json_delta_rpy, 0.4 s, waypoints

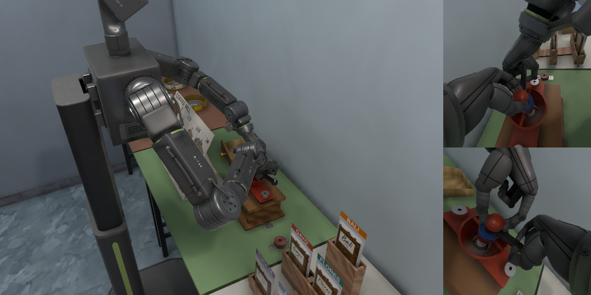R 447 -153 184, 0 10 -100, 97 26 2, 5, tips 15 25 91, 15 49 92, 6 37 53, -9 36 47, -18 35 43. L 433 -98 210, -26 -22 -94, -64 77 0, 21, tips 16 -22 104, 20 -57 105, 5 -56 105, -8 -34 50, -18 -33 45. Base. Camera -102 -1066 1058, 32 76 -57, 91 -42 -5

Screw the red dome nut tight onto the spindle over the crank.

{"right": {"position": {"x": 0.4, "y": -0.2, "z": 0.3}, "grip": 0.00, "thumb": {"thumb_x": -0.4, "thumb_y": 6.4, "thumb_z": -2.5}, "index": {"index_x": 1.2, "index_y": -6.0, "index_z": -3.6}, "middle": {"middle_x": 0.0, "middle_y": 0.1, "middle_z": 0.0}, "ring": {"ring_x": -0.2, "ring_y": 0.2, "ring_z": -0.1}, "little": {"little_x": 0.3, "little_y": 0.0, "little_z": -0.1}}, "left": {"position": {"x": 2.2, "y": -0.5, "z": 0.4}, "rotation": {"roll": -0.5, "pitch": 0.1, "yaw": -17.5}, "grip": 0.08, "thumb": {"thumb_x": -3.2, "thumb_y": -25.8, "thumb_z": -9.9}, "index": {"index_x": -1.5, "index_y": 12.8, "index_z": -3.5}, "middle": {"middle_x": -0.2, "middle_y": 11.9, "middle_z": -4.3}, "ring": {"ring_x": 0.0, "ring_y": -1.7, "ring_z": -3.3}, "little": {"little_x": 0.0, "little_y": -1.0, "little_z": -2.0}}}
